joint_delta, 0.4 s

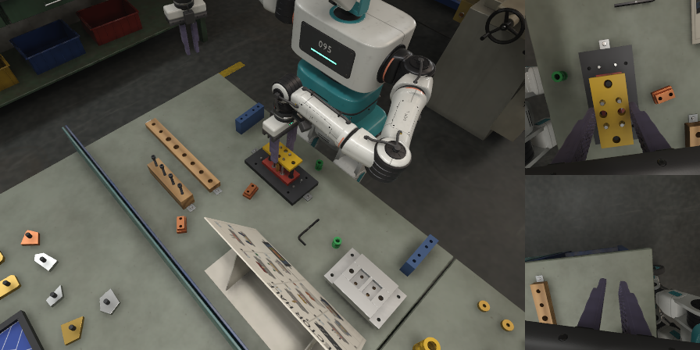R joints 98 90 -75 115 100 -110 -48, 331 -441 194, 1 0 -100, -97 26 -1, 22. L joints 88 27 -81 114 91 -99 -3, 373 71 113, 0 0 -100, 100 1 0, 56. Torso joints 361. Base. Camera 893 542 983, -39 -42 -82, -74 67 1

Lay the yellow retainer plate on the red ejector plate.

R500501500501500500500500 L491501493504488507501490 B500500500
